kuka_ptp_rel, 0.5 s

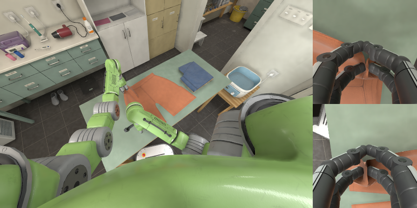R joints -49 -40 75 73 51 -135 72, 288 49 120, -1 2 -100, 89 46 0, 0, tips 18 -2 147, 18 7 148, -18 9 147, -18 -9 146. L joints -5 36 13 46 140 118 -7, 637 151 89, 0 1 -100, 89 46 0, 0, tips 18 2 147, 18 -7 148, -18 -5 146, -18 12 146. Torso joints 779. Base. Head -12 63. Camera 95 -13 806, 44 -9 -89, -20 -98 0

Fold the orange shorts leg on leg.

R: PTP_REL {A1 10.64, A2 -6.96, A3 8.33, A4 2.87, A5 8.42, A6 -7.46, A7 -3.96}
L: PTP_REL {A1 -2.48, A2 5.08, A3 -0.52, A4 -4.10, A5 -2.58, A6 2.37, A7 0.99}
L: GRIP(0.4)
